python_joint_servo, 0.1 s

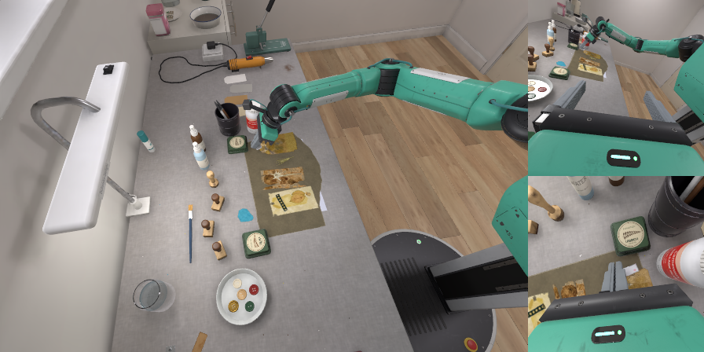R joints 35 65 -31 93 -120 70 21, 647 -535 46, 47 -4 -88, -8 -100 0, 1. L joints 38 34 -27 103 120 -76 136, 528 88 205, -22 -96 -18, -96 18 21, 110. Torso joints 522. Camera 681 -1 706, -6 -52 -85, -99 16 -3
right.servo_j([0.603, 1.132, -0.542, 1.628, -2.103, 1.227, 0.375])
right.gripper.move(0.001)
left.servo_j([0.657, 0.587, -0.476, 1.803, 2.094, -1.334, 2.369])
left.gripper.move(0.110)
torso.move(0.522)

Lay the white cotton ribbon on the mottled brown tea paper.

right.servo_j([0.614, 1.136, -0.541, 1.651, -2.102, 1.249, 0.391])
right.gripper.move(0.000)
